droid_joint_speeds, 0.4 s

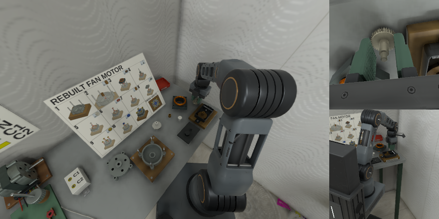R joints 0 19 103 0 57 40, 502 1 39, 0 0 -100, -64 -77 0, 28. Torso joints 350. Base. Camera 15 169 551, 62 2 -79, 4 -100 0

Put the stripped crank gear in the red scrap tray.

[-0.01, -0.16, 0.02, -0.05, 0.08, 0.04, 0.75, 0.000, 0.000, 0.000, 0.000]
